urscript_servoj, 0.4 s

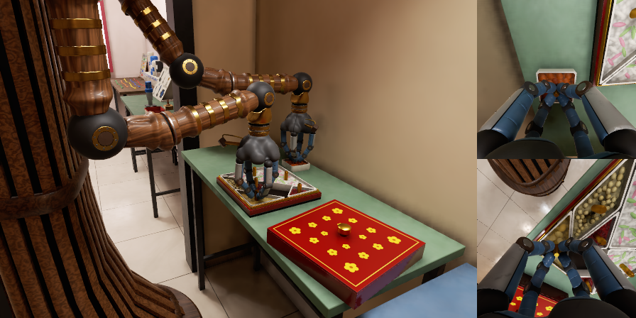R joints -13 -6 -7 105 -1 -100 11, 464 -102 52, -1 0 -100, 99 15 -1, 17, tips 0 -19 178, 18 1 178, 0 18 178, -18 0 178. L joints -32 30 40 64 -19 -87 45, 722 143 46, 0 0 -100, -67 -74 0, 8, tips 0 14 179, 14 0 179, 0 -14 179, -14 0 179. Torso joints 581. Camera 164 -877 476, 28 89 -36, 95 -30 0
servoj([-0.2190, -0.1040, -0.1188, 1.8377, -0.0128, -1.7462, 0.1859]) # right
rq_move(233) # right
set_thumb([0.000, -0.019, 0.178]) # right
set_index([0.018, 0.001, 0.178]) # right
set_middle([0.000, 0.018, 0.178]) # right
set_ring([-0.018, 0.000, 0.178]) # right
servoj([-0.5594, 0.5252, 0.7065, 1.1102, -0.3336, -1.5237, 0.7775]) # left
rq_move(244) # left
set_thumb([0.000, 0.014, 0.179]) # left
set_index([0.014, 0.000, 0.179]) # left
set_middle([0.000, -0.014, 0.179]) # left
set_ring([-0.014, 0.000, 0.179]) # left
set_torso([0.581])

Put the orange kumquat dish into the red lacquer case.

servoj([-0.2190, -0.1032, -0.1191, 1.8596, -0.0130, -1.7682, 0.1858]) # right
rq_move(225) # right
set_thumb([0.000, -0.021, 0.178]) # right
set_index([0.021, 0.000, 0.179]) # right
set_middle([0.000, 0.022, 0.178]) # right
set_ring([-0.022, 0.000, 0.178]) # right
rq_move(255) # left
set_thumb([0.000, -0.002, 0.168]) # left
set_index([-0.012, 0.000, 0.162]) # left
set_middle([0.000, 0.011, 0.162]) # left
set_ring([0.012, 0.000, 0.162]) # left
